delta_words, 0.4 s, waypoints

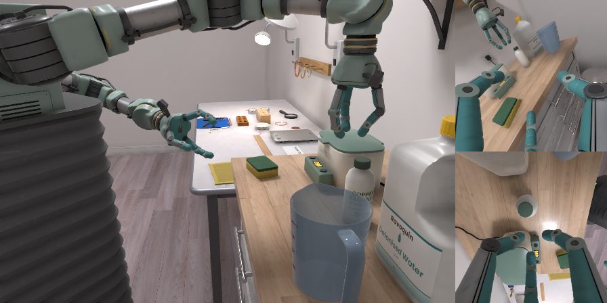R 253 197 651, 1 100 1, -86 0 51, 38, tips 0 -21 148, 25 15 149, -26 15 149. L -74 272 817, 75 17 -64, -65 0 -76, 98, tips 0 57 147, 50 -29 146, -49 -29 147. Camera 394, -1 35 94, 100 3 0

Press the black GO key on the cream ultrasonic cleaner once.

R right 0 close 8t500552483i489497506m510494506 L right 0 open 1t500501500i501500500m500500500
